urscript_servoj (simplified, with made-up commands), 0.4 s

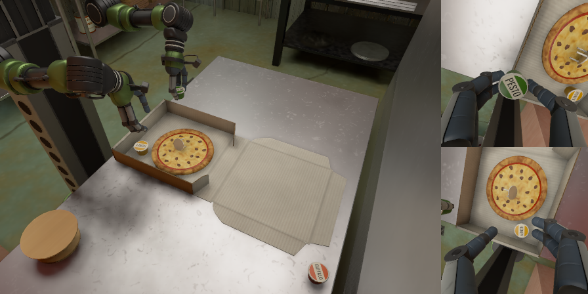R joints -6 -7 113 52 -100 81, 430 -72 151, 22 23 -95, 37 -92 -14, 57, tips 0 -37 145, 12 37 146, -12 37 147. L joints -5 -10 113 37 -87 115, 417 128 116, 0 0 -100, 29 -96 0, 34, tips 0 26 145, 12 -25 146, -12 -26 146. Torso joints 811. Base. Camera 939 -547 710, -32 61 -72, 88 47 0
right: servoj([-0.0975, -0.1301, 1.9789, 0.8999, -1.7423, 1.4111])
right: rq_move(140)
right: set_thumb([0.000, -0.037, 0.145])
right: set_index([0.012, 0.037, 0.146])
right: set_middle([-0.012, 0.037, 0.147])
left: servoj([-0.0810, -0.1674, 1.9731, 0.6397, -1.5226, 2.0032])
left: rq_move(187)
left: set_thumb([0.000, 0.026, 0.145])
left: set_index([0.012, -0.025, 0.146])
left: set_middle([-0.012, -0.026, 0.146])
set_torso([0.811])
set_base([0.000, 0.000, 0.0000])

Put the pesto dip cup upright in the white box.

right: servoj([-0.0062, -0.0954, 1.7926, 1.0106, -1.7976, 0.9242])
right: rq_move(138)
right: set_thumb([0.000, -0.038, 0.145])
left: servoj([-0.2557, -0.1366, 1.9115, 0.6511, -1.5092, 1.9647])
left: rq_move(216)
left: set_thumb([0.000, 0.018, 0.142])
left: set_index([0.012, -0.018, 0.144])
left: set_middle([-0.012, -0.018, 0.145])
set_base([0.000, 0.000, -0.0001])
